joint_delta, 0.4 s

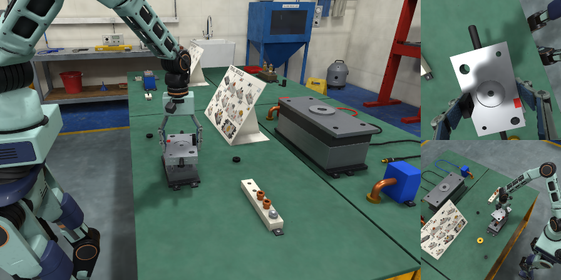R joints 39 46 50 114 -51 45 -39, 482 1 126, 2 1 -100, -99 17 -2, 99. Torso joints 427. Base. Camera 361 -831 552, 23 87 -43, 97 -25 0

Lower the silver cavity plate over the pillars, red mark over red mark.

R449515523507476505486490 T501 B500500500
